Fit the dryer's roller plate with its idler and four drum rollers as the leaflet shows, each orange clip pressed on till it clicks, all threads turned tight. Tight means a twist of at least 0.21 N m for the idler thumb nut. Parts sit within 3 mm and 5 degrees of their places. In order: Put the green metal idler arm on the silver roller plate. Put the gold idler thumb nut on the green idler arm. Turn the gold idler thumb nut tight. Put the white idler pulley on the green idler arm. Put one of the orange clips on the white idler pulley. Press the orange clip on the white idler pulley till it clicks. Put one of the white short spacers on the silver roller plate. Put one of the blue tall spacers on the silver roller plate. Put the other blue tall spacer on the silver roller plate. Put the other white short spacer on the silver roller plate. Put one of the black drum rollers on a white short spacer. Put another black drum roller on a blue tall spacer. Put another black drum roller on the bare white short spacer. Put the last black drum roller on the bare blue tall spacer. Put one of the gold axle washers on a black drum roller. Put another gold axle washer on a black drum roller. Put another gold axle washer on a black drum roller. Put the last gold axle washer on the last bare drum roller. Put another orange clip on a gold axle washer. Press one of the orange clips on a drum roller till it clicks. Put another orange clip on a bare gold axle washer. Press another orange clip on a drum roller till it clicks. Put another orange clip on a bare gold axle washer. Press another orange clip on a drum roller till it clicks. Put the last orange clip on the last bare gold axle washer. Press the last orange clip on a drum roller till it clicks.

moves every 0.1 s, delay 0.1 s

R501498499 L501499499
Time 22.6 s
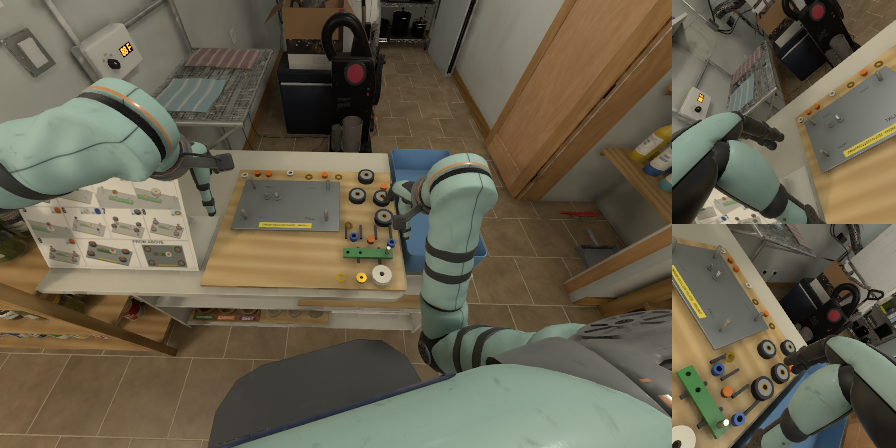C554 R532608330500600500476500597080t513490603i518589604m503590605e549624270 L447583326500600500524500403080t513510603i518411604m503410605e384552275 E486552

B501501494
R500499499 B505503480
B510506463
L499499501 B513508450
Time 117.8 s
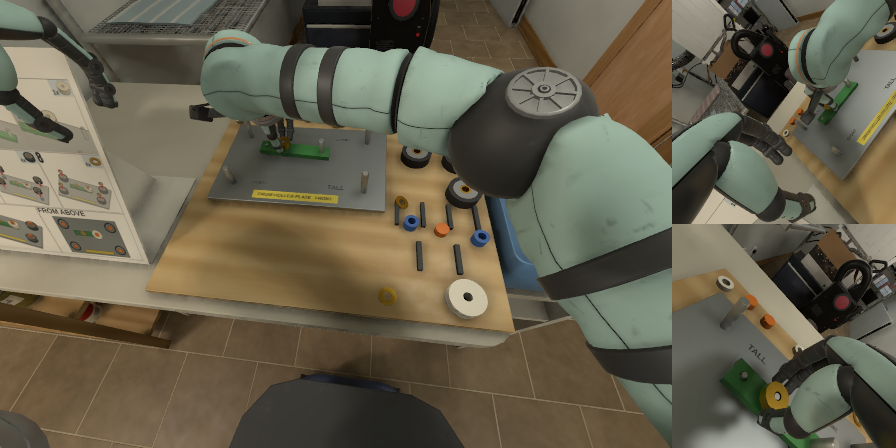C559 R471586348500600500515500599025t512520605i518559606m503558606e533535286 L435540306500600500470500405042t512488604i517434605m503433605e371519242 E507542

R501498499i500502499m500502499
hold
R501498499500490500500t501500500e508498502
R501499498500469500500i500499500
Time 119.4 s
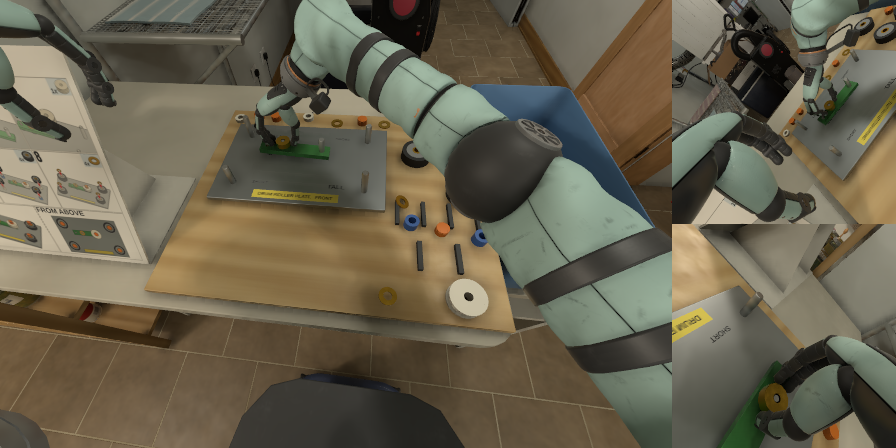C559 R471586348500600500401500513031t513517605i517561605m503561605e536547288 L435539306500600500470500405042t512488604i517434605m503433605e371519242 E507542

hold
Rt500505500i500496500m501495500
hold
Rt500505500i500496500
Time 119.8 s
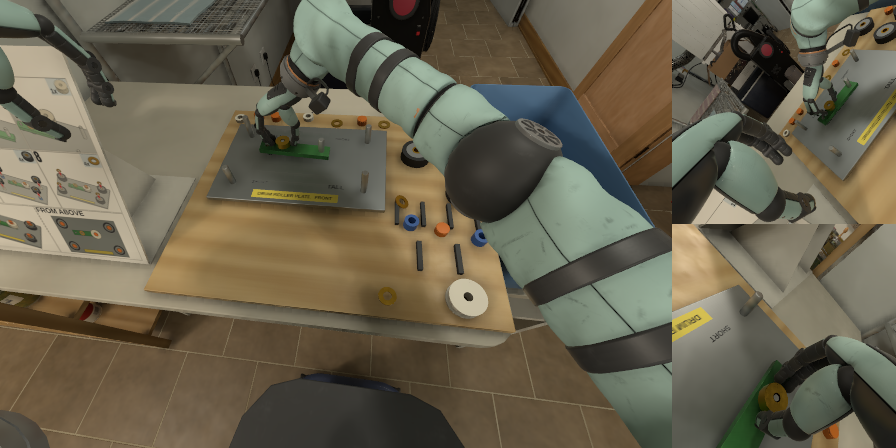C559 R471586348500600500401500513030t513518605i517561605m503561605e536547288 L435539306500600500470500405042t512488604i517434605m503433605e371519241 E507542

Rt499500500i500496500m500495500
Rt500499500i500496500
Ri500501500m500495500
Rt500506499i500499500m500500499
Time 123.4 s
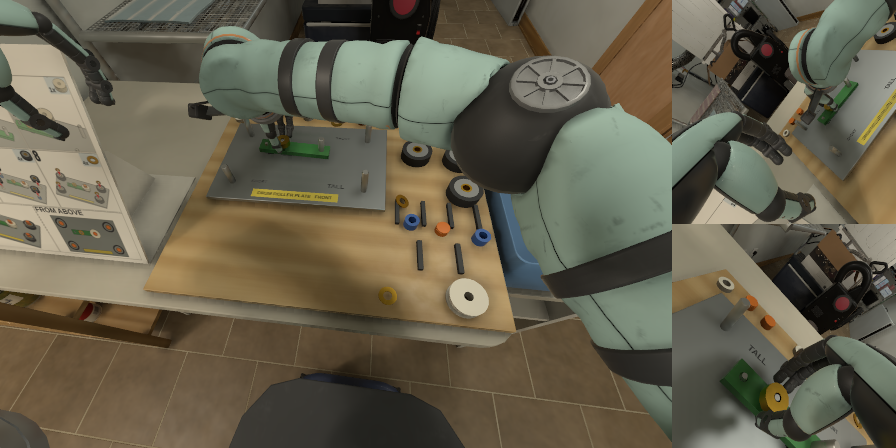C559 R471586348500600501515499599031t513517605i518561606m503561606e532534286 L435539306500600500470500405042t512488604i517434605m503433605e371519242 E507542

R501498498499470500500e525503508
R502499499499454500500
R502498499500449500500
R502498499501448501500
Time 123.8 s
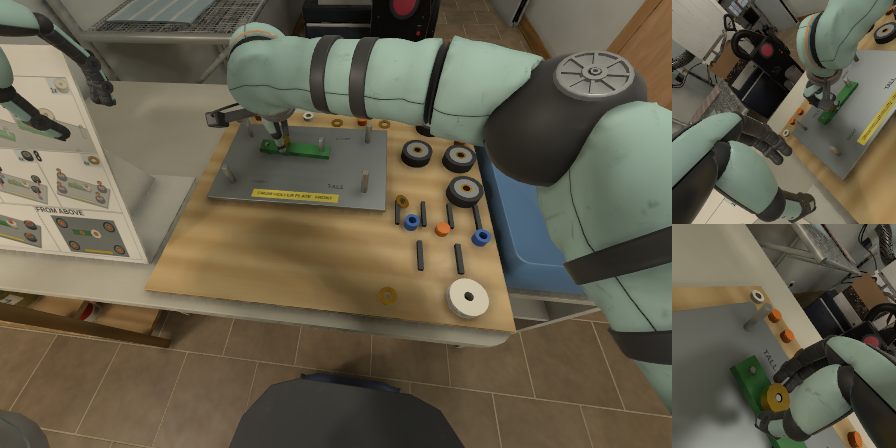C559 R471586348501600499474501597031t513517605i518561606m503561606e542535289 L435539306500600500470500405042t512488604i517434605m503433605e371519242 E507542

R501498500500448501500
R501498500500451501500
R501498500500455501500
R501498499500460500500
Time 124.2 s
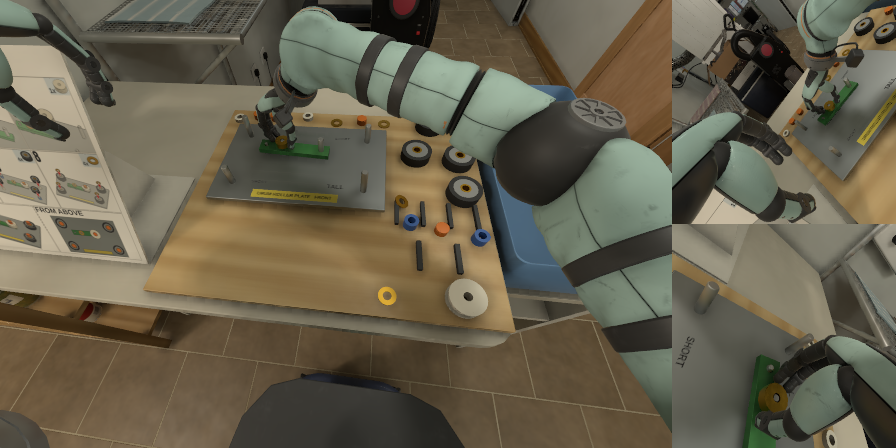C559 R470586348501600500414501551031t513517605i518561606m503561606e547546290 L435539306500600500470500405042t512488604i517434605m503433605e371519241 E507542

R501500497500474500500
R501500496501490500500
R502498497501498500500
hold
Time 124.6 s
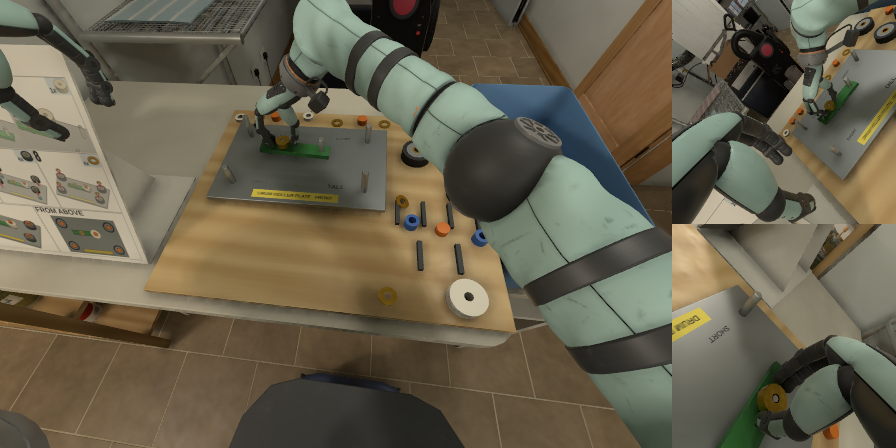C559 R470586348500600500401500513031t513517605i518561606m503561606e536547288 L435539306500600500470500405042t512488604i517434605m503433605e372519241 E507542

hold
Rt500502500i500497500m500498500
Rt500505500i500494500m500494500
Rt500505500i500494500
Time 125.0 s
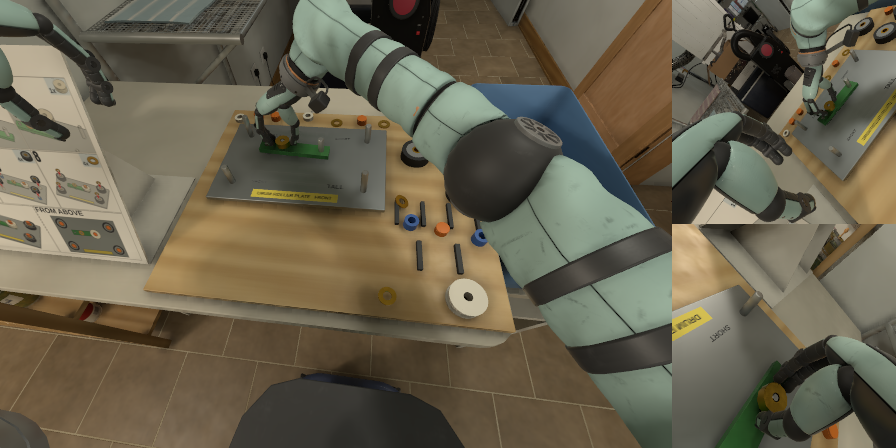C559 R470586348500600500401500513031t513517605i518561606m503561606e535547288 L435539306500600500470500405042t512488604i517434605m503433605e371519241 E507542

Rt500502500i500493500m500494500
Rt500499500i500497500m500494500
Ri500499500m500494500
Rt500504499i500495499m500499499
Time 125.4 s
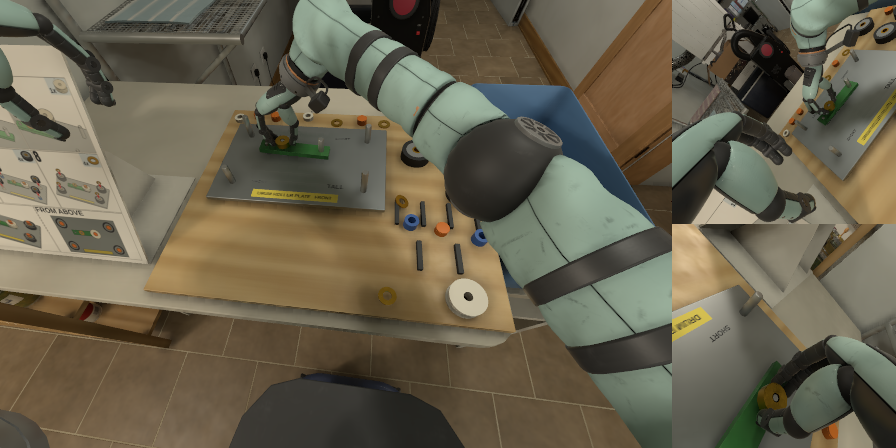C559 R470586348500600500401500513023t513519605i518556606m503554606e535547288 L435539306500600500470500405042t512488604i517434605m503433605e371519241 E507542

Rt501511498i499492498m501498499
Rt501516497i499489497m501497498
Rt501514497i499490497
R502498498500501500500m500496498
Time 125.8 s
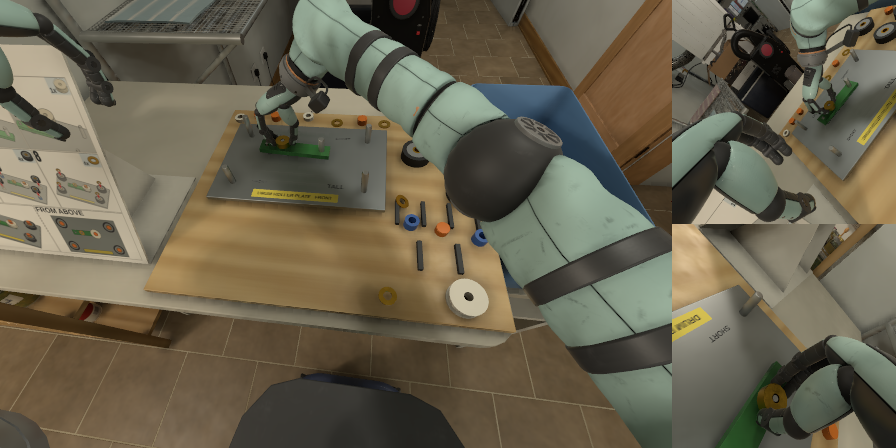C559 R470586348500600500401500513021t513520605i518554606m504554606e536547288 L435539306500600500470500405042t512488604i517434605m503433605e371519242 E507542

R502498499500514500500
R502498498500530500500t501514497i500489497m500495498e535500508
R502498498500539501500t501516496i499488496
R502498497500546501500t501517495i499487496m500494498
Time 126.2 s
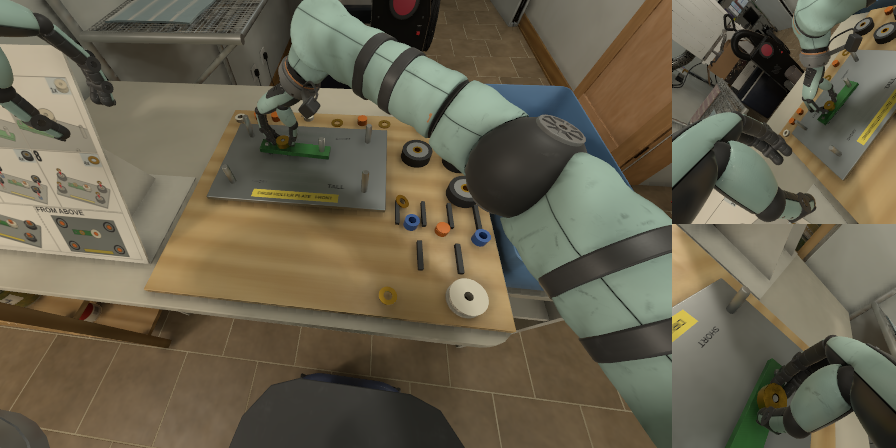C559 R471586348501600500406501535020t513521605i518554606m503553605e544547290 L435539306500600500470500405042t512488604i517434605m503433605e371519242 E507542

R501498497500550500500
R501498497500551500500
R501498497501552501500
R501498498501552500500
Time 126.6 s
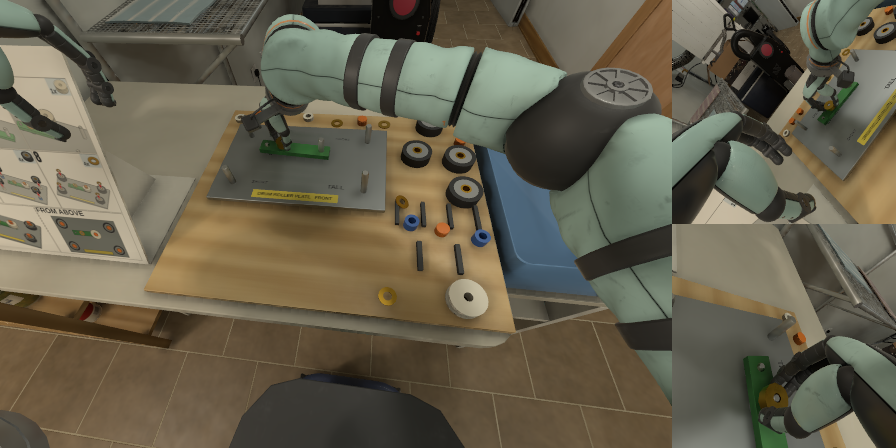C559 R471586348500600499454501589020t512522604i518555606m503554606e546537290 L435539306500600500470500405042t512488604i517434605m503433605e371519241 E507542

R501498498501546500500
R500498497501526500500
hold
R501498497
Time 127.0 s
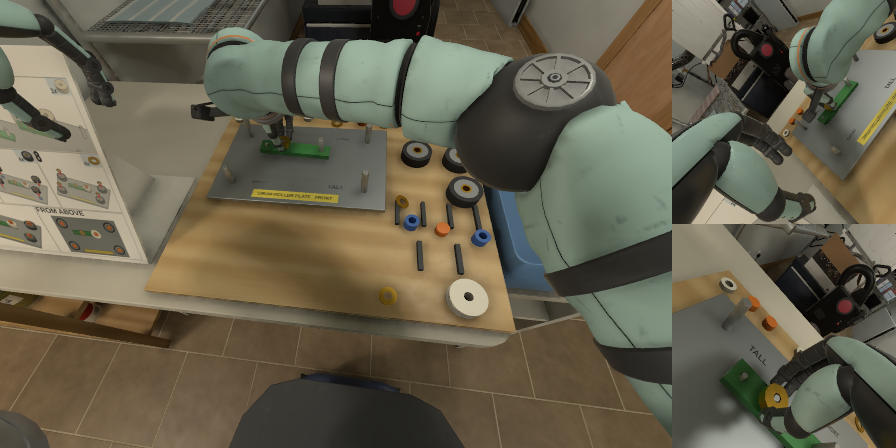C559 R471586348500600500514500599020t512522604i518554606m503554606e533533286 L435540306500600500470500405042t512488604i517434605m503433605e372519242 E507542

Rt504515496m501493497
Rt502510497i499491497m500495498
Rt500502500i500498500m500499500
Rt499499500i500501500m500501500
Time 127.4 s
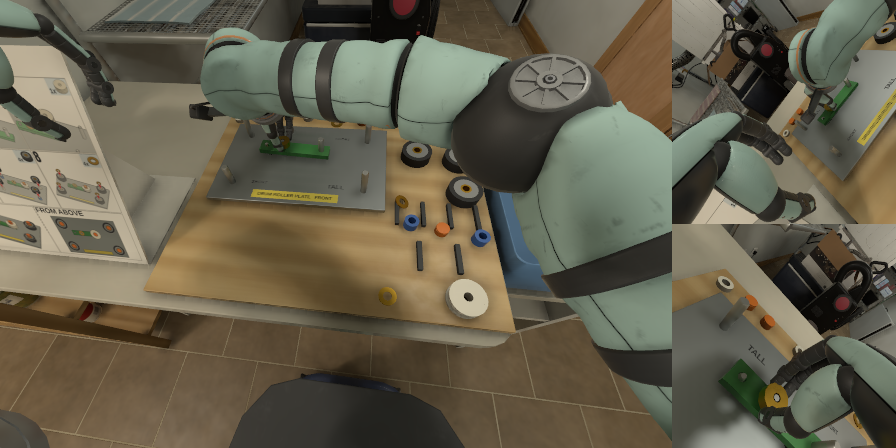C559 R471586348500600501515499599020t512522604i518555606m503554606e532533286 L435539306500600500470500405042t512488604i517434605m503433605e371519241 E507542

Rt499499500i500501500m500502500
Rt500498500i500501500m500502500
Rt500497500i500502500m500502500
Rt500495500i500507499m500506499
Rt501497500
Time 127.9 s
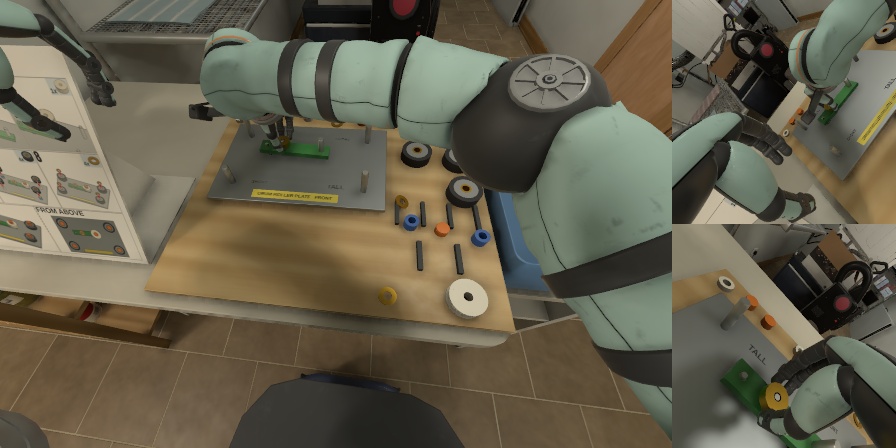C559 R471586348500600500514500599026t512519604i518558607m503558606e532533286 L435539306500600500470500405042t512488604i517434605m503433605e371519242 E507542

Rt501499500i499503499m501503499
hold
R501498499500494500500i500498500
R501499499500474500500e522501507
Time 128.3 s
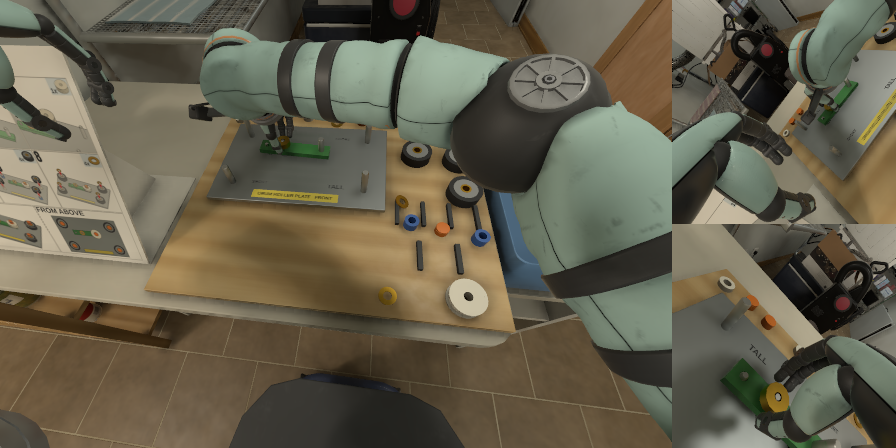C559 R471586348500600500514500599033t512517604i518563605m503562605e532533286 L435539306500600500470500405042t512488604i517434605m503433605e371519242 E507542

R502499498500456500500i500499500
R503498498500449500500
R502498499500448500500
R501498500500448500500
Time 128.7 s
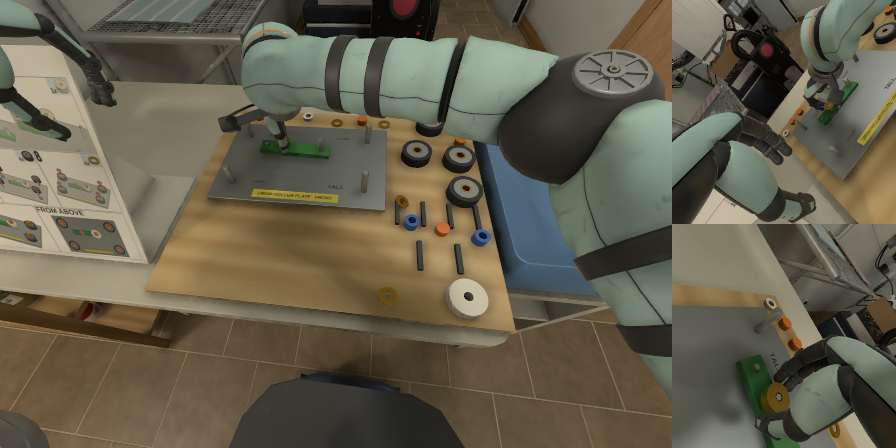C559 R471586348501600500459500591032t512517604i518561605m504562605e545536289 L435539306500600500470500405042t512488604i517434605m503433605e371519242 E507542

R501498500500450501500
R501499499499454501500
R502499499500458500500
R501499498500471501500
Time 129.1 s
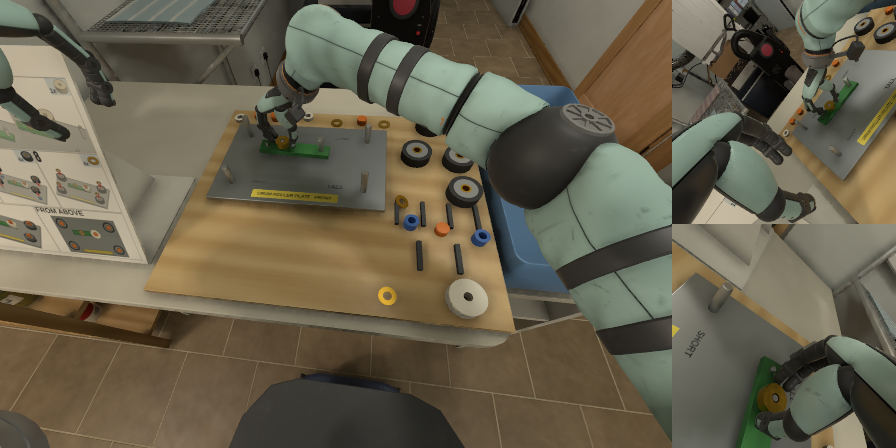C559 R470586348501600500408501539032t512517604i518561605m504562605e544546290 L435539306500600500470500405042t512488604i517434605m503433605e371519241 E507542

R501499497500488501500
hold
hold
hold
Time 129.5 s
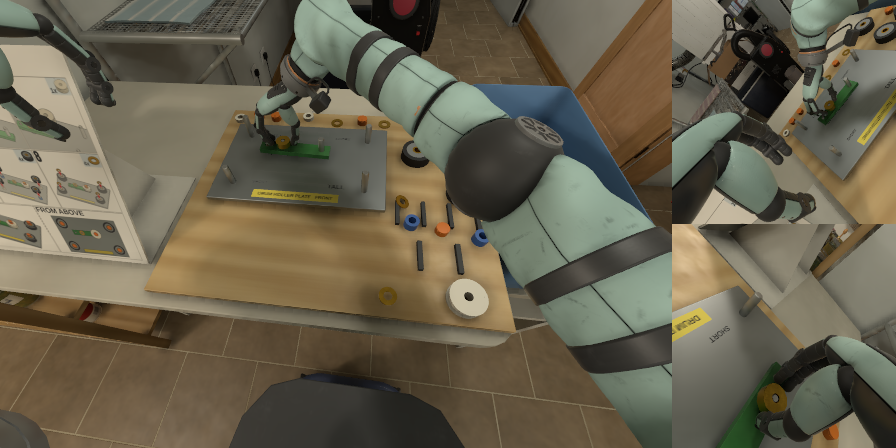C559 R471586348500600500401500513032t512517604i518561605m504562605e536547288 L435539306500600500470500405042t512488604i517434605m503433605e371519242 E507542

hold
Rt500504500i500496500m500497500
R501498497t500505500i500494500m500495500
Rt500505500
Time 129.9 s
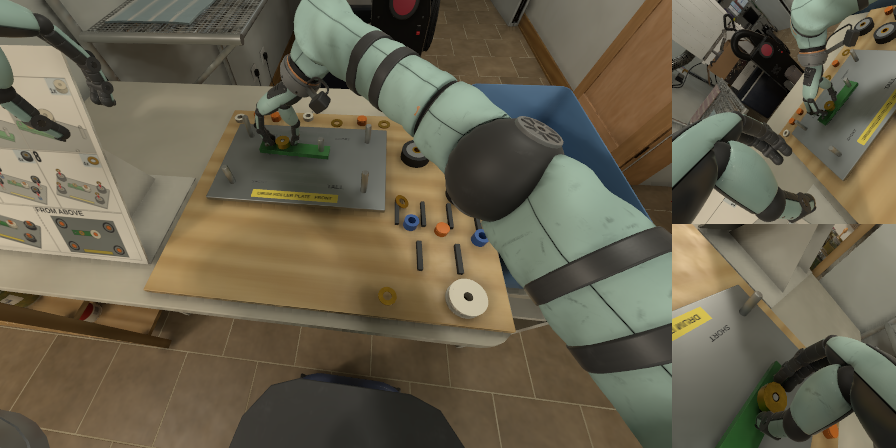C559 R471586348500600500401500513031t512517604i518561605m504561605e536547288 L435539306500600500470500405042t512488604i517434605m503433605e371519241 E507542

Rt500499500i500494500m500495500
Rt500499500i500499500m500495500
hold
Rm500495500
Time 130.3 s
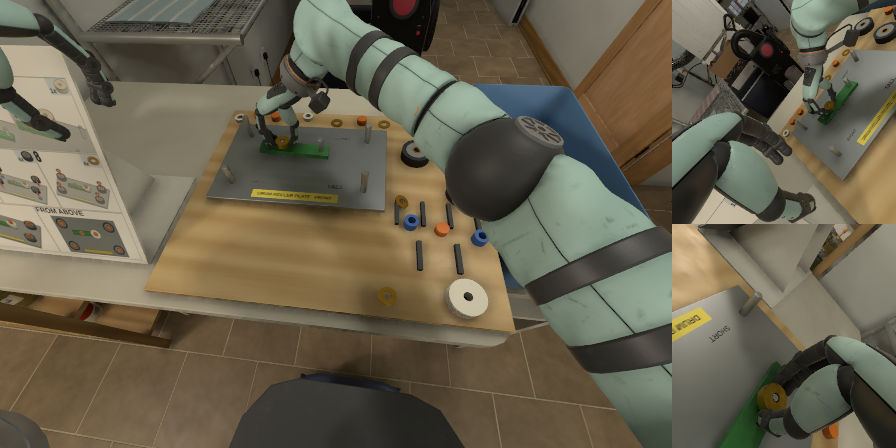C559 R470586348500600500401500513024t512519605i518556606m504555605e536547288 L435539306500600500470500405042t512488604i517434605m503433605e371519241 E507542

Rt501505499i500495499m500499500
Rt501511498i500491498m500498499
Rt501517496i500488497m500496498
R502498498500505500500t501514497i499490497
R502498498500521499500t501511497i499492497
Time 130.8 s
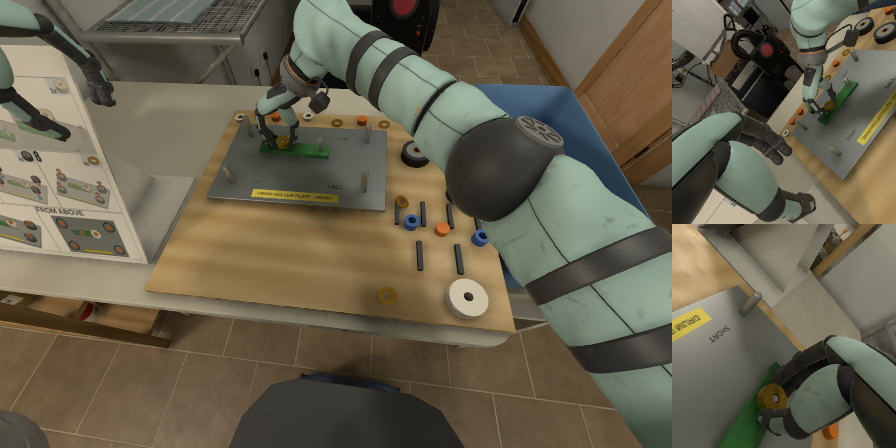C559 R470586348500600500401500513021t513520604i518554606m504554605e536547288 L435539306500600500470500405042t512488604i517434605m503433605e371519242 E507542

R502498498501535500500e535495508
R502498498501543501500t501512497i499491497
R501498497500549501500t501514496i499490497
R501498497500551501500t502515496i499489497m500494498
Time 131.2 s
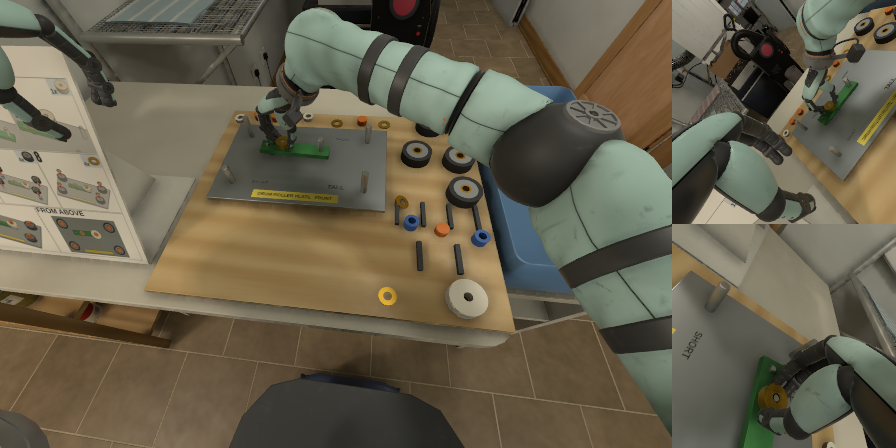C559 R471586348501600500418500557021t512521604i518555605m504554605e548544290 L435540306500600500470500405042t512488604i517434605m503433605e371519241 E507542

R501498498500552500500
R501498498500552500500i500488496m500493497
R501498498501551500500
R500498497501536500500
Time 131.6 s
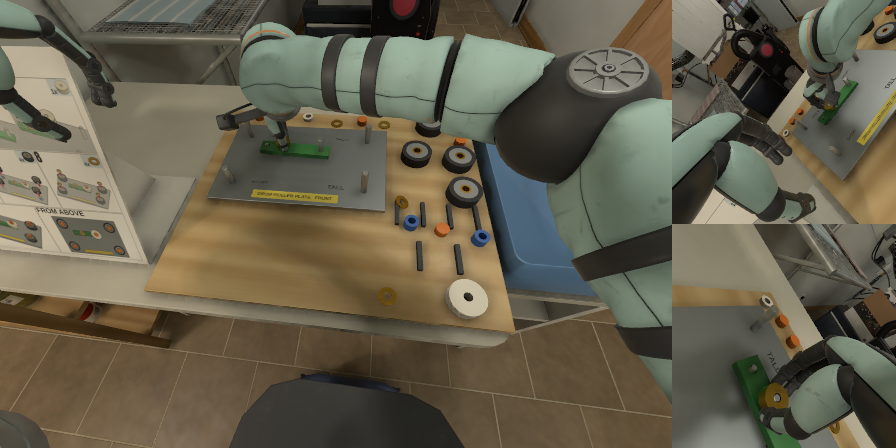C559 R471587348500600499482501598020t512522604i518555605m503555605e540533288 L435540306500600500470500405042t512488604i517434605m503433605e371519241 E507542

R500498497501515500500
hold
hold
Rt502513497i498490497m501494498
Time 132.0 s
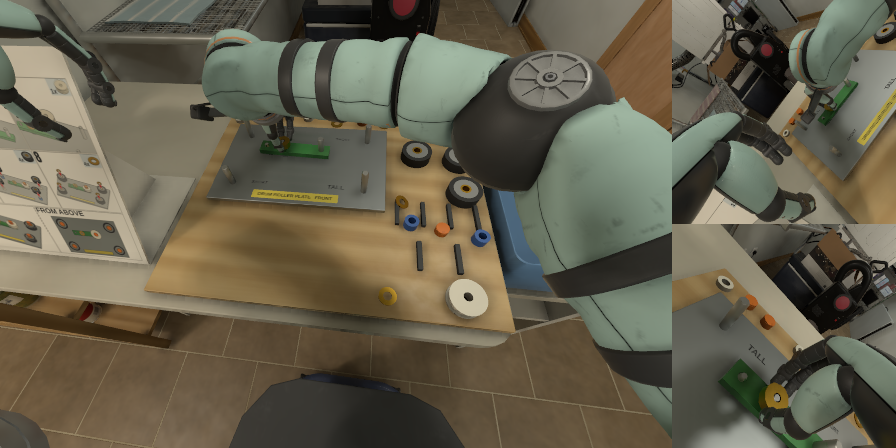C559 R471586348499600501515500599020t512522604i519554605m503554605e532533286 L435540306500600500470500405042t512488604i517434605m503433605e371519242 E507542

Rt501506499i499495499m500497499
Rt500499500i501500500m499500500
Ri501501500m500501500
Rt500498500i500501500m500502500
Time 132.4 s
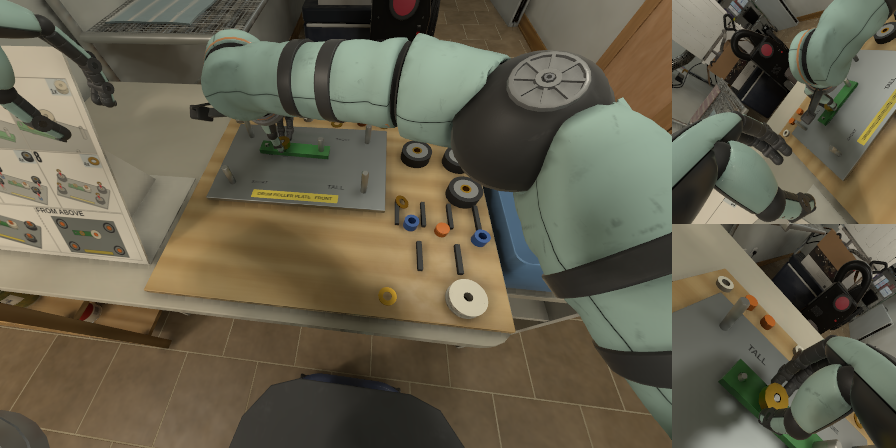C559 R471586348500600501515499599021t512521604i518555606m503555605e532533286 L435540306500600500470500405042t512488604i517434605m503433605e371519241 E507542

Rt500498500i500502500m500502500
Rt500496500i500503500m500503500
Rt500498500
hold
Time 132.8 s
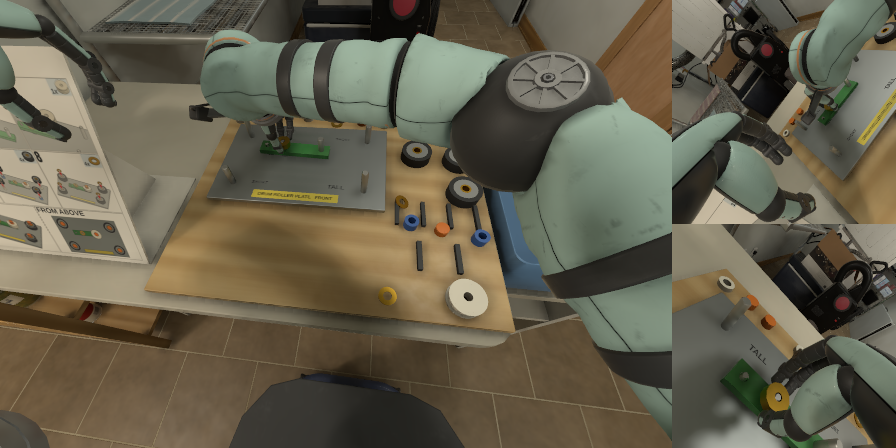C559 R471586348500600501515499599027t511519604i519558606m503558605e532533286 L435540306500600500470500405042t512488604i517434605m503433605e371519242 E507542

Rt501500500i499502500m500502500
hold
R501498499500485500500e512499504
R501498499500463500500m501501500
R502498498500451500500
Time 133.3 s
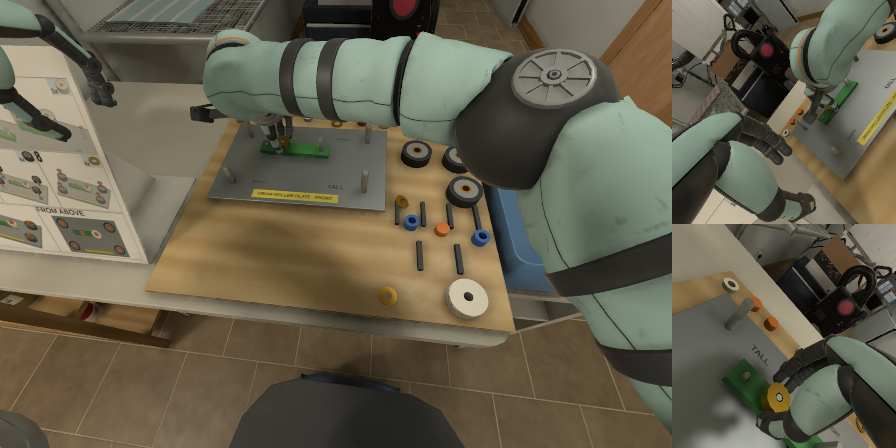C559 R471586348500600500506500600030t512518604i518561606m503561605e534532286 L435539306500600500470500405042t512488604i517434605m503433605e372519242 E507542

R503498499500448500500
R502498499500448500500
R501498499500448500500
R501498500500451501500
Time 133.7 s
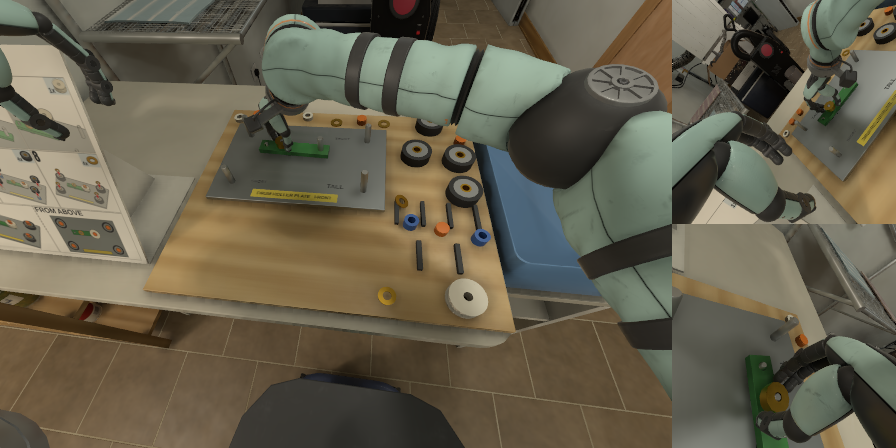C559 R470586347501600500435501576031t512518604i518561606m504561605e548539290 L435539306500600500470500405042t512488604i517434605m503433605e371519241 E507542

R501498500500456501500
R501499499500464501500
R501500497500479501500
hold
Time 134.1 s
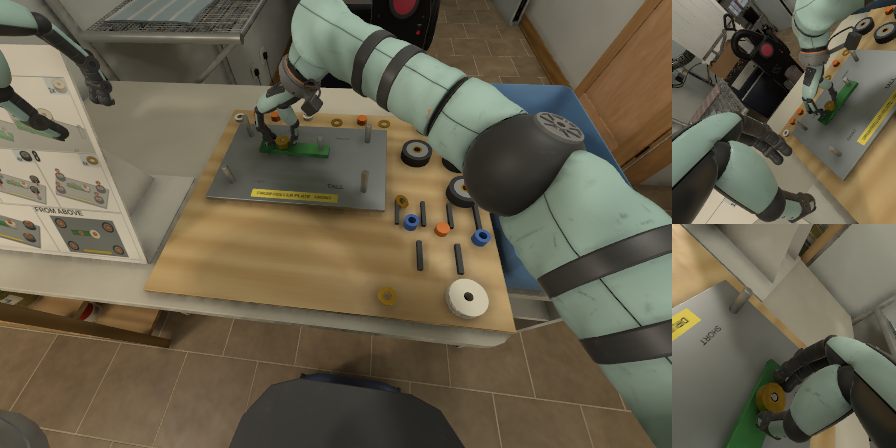C559 R470586348500600500402500519031t512518604i518561606m504561605e538546288 L435539306500600500470500405042t512488604i517434605m503433605e371519241 E507542

hold
hold
hold
hold
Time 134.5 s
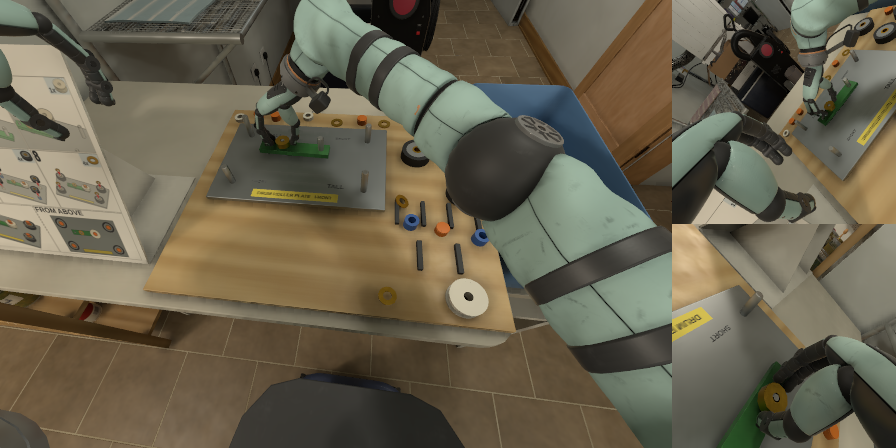C559 R470586348500600500401500513031t512518604i518561606m504561605e536546288 L435539306500600500470500405042t512488604i517434605m503433605e371519241 E507542

hold
R502499497
hold
hold
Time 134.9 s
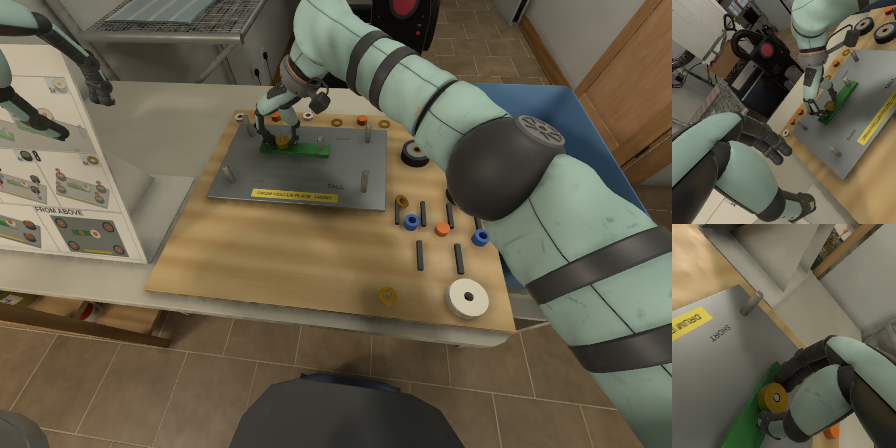C559 R471586348500600500401500513031t512518604i518561606m504561605e536547288 L435539306500600500470500405042t512488604i517434605m503433605e371519241 E507542

hold
R501498497t500503501i500495500m500496500
R501497497500503500500t500504501i500494500m500495500
R502497497500519499500i500494500m500495500
R502498497500536500500t500501500i500494500m500495500e537494508
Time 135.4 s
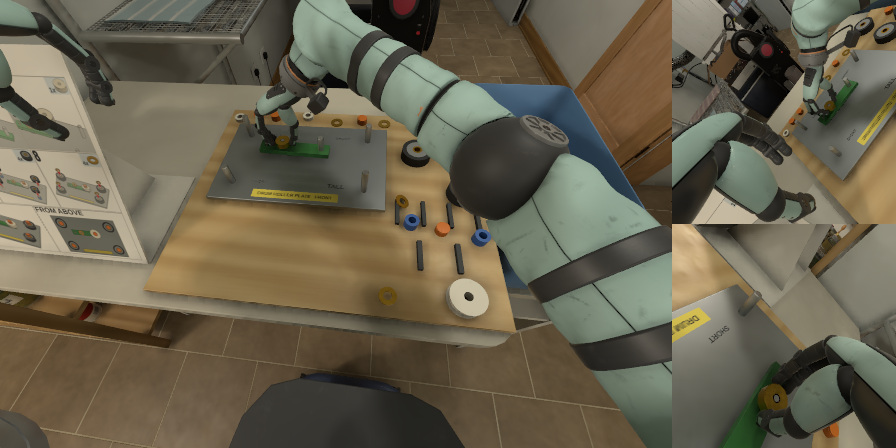C559 R471586348501600500402501520025t512519605i518557606m504558605e537547288 L435539306500600500470500405042t512488604i517434605m503433605e371519241 E507542

R501499497501545501500i500498500m500495500
R501499497500550501500m500494499
R501498498500551501500t501510498i499493498m500497499
R501498499500551500500t502521494i499486495m500493497
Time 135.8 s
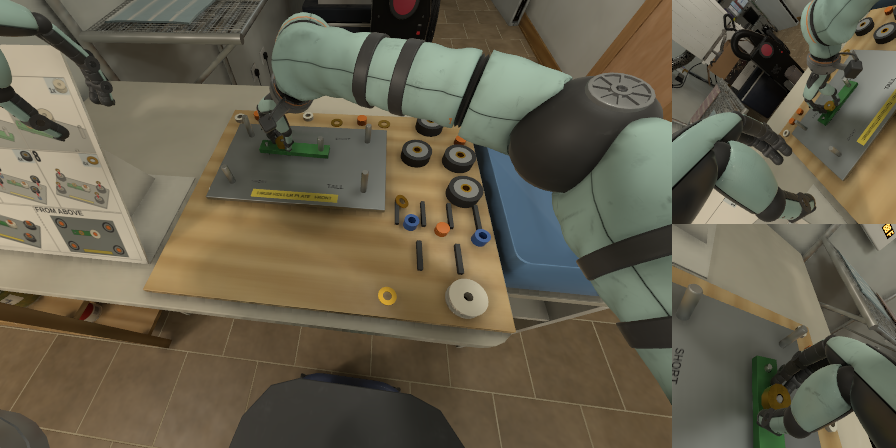C559 R470586347500600500438500578023t512520605i518555606m504556606e549540290 L435539306500600500470500405042t512488604i517434605m503433605e371519241 E507542

R502498499500552500500t503529489i498480492m500490495
R502498499501552500500m500488495
R502497499501537499500t503525490i499480492
R503497498501515499500t502525490
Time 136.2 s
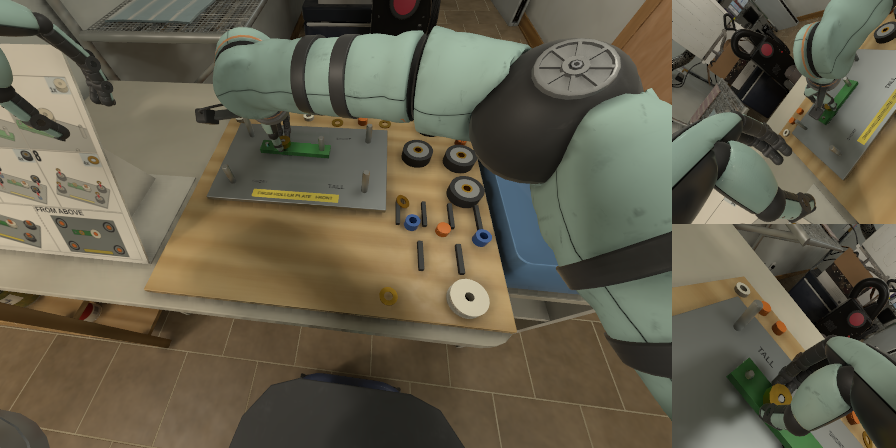C559 R470586348499600500508500600018t513525604i516554605m503556605e536532286 L435539306500600500470500405042t512488604i517434605m503433605e372519241 E507542

hold
R503497498
Rt500523491i497483493m501490496
Rt500511497i498492498m500496499
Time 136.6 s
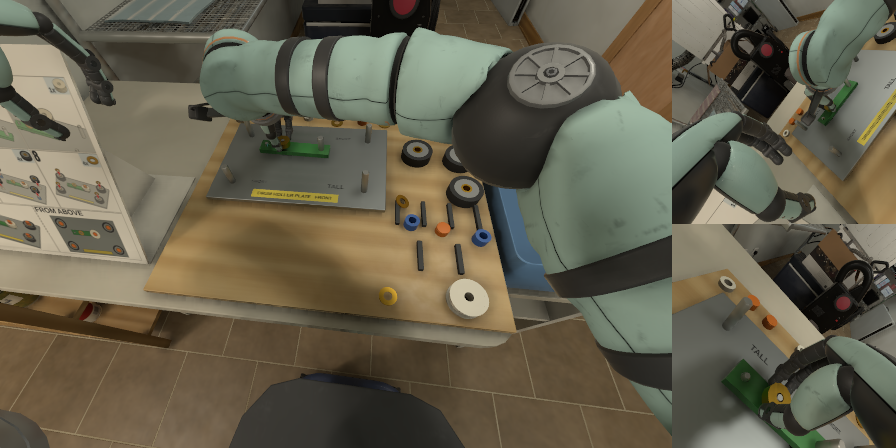C559 R470586348499600500515500599017t514524604i521553605m503556605e532531285 L435539306500600500470500405042t512488604i517434605m503433605e372519242 E507542

Rt500499500i500501500m499500500
Ri500501500m499501500
Rt500499500i500501500m500502500
Rt499498500i500501500m500502500
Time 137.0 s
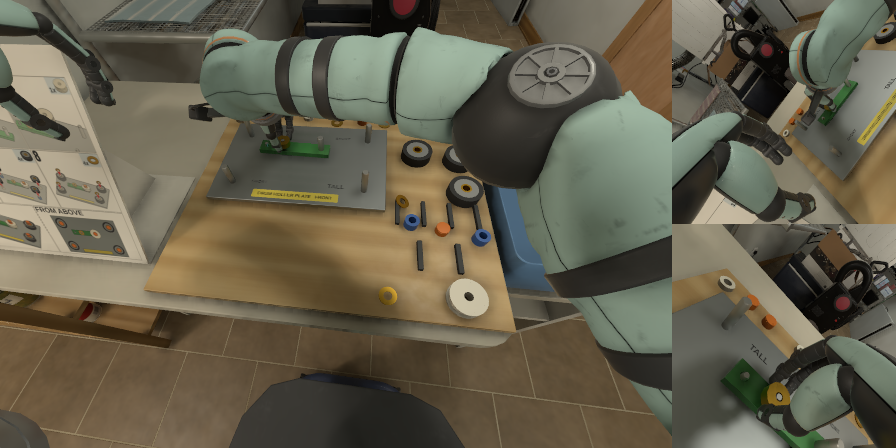C559 R471586348500600500515500599021t515523605i521556606m503557606e532531285 L435539306500600500470500405042t512488604i517434605m503433605e371519242 E507542

Rt499496500i500503500m500504500
Rt499494499i499507499m500504499
Rt499496500i498506499
Ri498503500m501501500
hold
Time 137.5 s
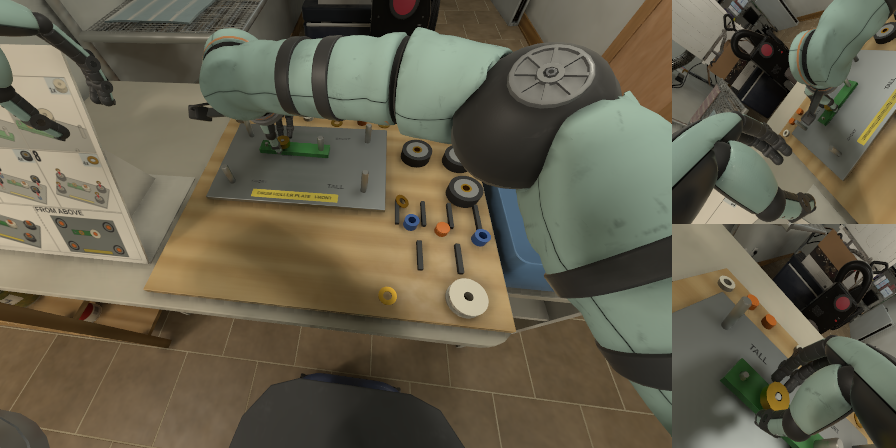C559 R471586348500600500515500599031t514518604i520561605m503562605e532532285 L435539306500600500470500405042t512488604i517434605m503433605e371519242 E507542

R501498499500485500500i499499500
R502498498500463500500
R503499498500451500500
R503499499500449500500
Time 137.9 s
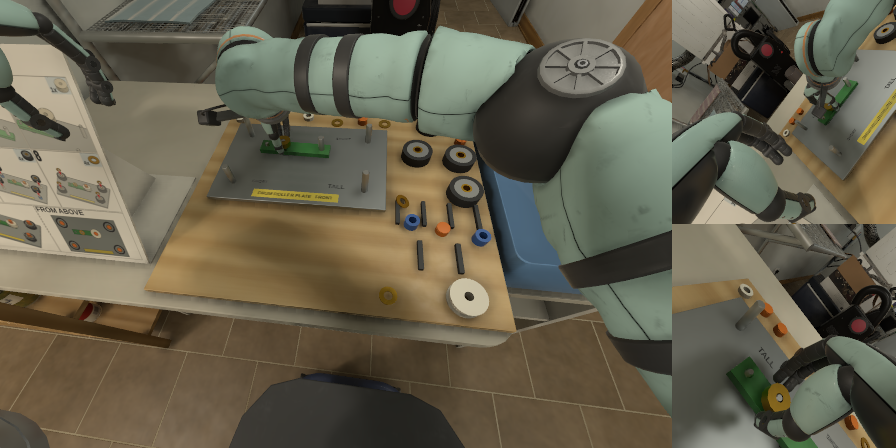C559 R471586348500600500488500599032t513517605i518561605m504562606e539532288 L435539306500600500470500405042t512488604i517434605m503433605e372519242 E507542

R502498500500448500500
R501498499500448501500
R501498499500451501500
R502498500500455500500
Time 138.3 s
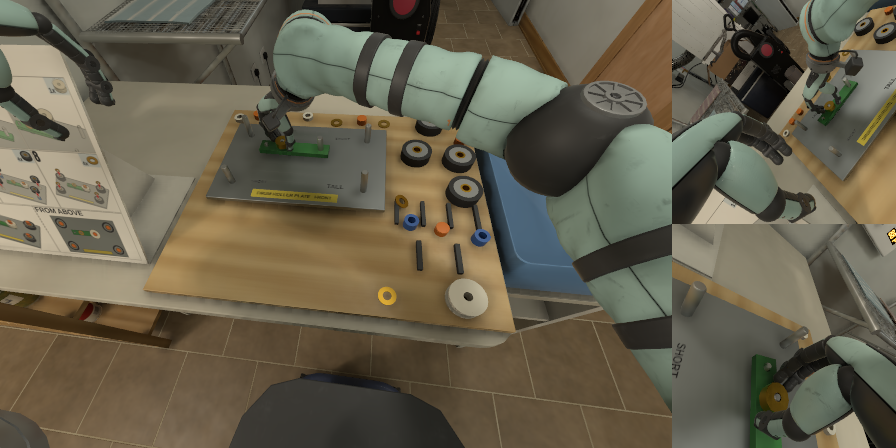C559 R471586348501600500421501561032t513517605i518561605m504562606e548543290 L435539306500600500470500405042t512488604i517434605m503433605e371519241 E507542

R502499499500463500500
R500500497500480501500
hold
hold
